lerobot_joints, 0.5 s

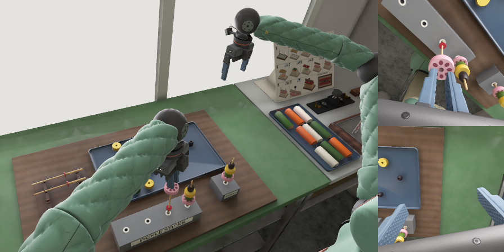R joints 131 50 -112 95 -64 98 -138, 762 -337 1197, 0 0 -100, 0 -100 0, 110. L joints 133 47 -113 123 127 -84 86, 560 149 1105, -13 -4 -99, 30 -95 0, 15. Torso joints 542. Base. Camera 208 533 1809, 48 -56 -67, -68 -72 12
{"right_j1.pos": 130.7, "right_j2.pos": 50.3, "right_j3.pos": -111.9, "right_j4.pos": 94.9, "right_j5.pos": -64.4, "right_j6.pos": 98.2, "right_j7.pos": -138.5, "right_grip.pos": 100, "left_j1.pos": 133.3, "left_j2.pos": 46.7, "left_j3.pos": -112.7, "left_j4.pos": 123.4, "left_j5.pos": 127.0, "left_j6.pos": -83.9, "left_j7.pos": 85.6, "left_grip.pos": 13, "t1.pos": 541.8, "forward.pos": 0.0, "left.pos": 0.0, "turn_left.pos": 0.0}

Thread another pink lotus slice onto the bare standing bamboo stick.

{"right_j1.pos": 130.7, "right_j2.pos": 50.3, "right_j3.pos": -111.9, "right_j4.pos": 94.9, "right_j5.pos": -64.5, "right_j6.pos": 98.2, "right_j7.pos": -138.5, "right_grip.pos": 100, "left_j1.pos": 135.0, "left_j2.pos": 46.6, "left_j3.pos": -113.0, "left_j4.pos": 126.4, "left_j5.pos": 120.3, "left_j6.pos": -82.2, "left_j7.pos": 88.8, "left_grip.pos": 13, "t1.pos": 541.8, "forward.pos": 0.0, "left.pos": 0.0, "turn_left.pos": 0.0}
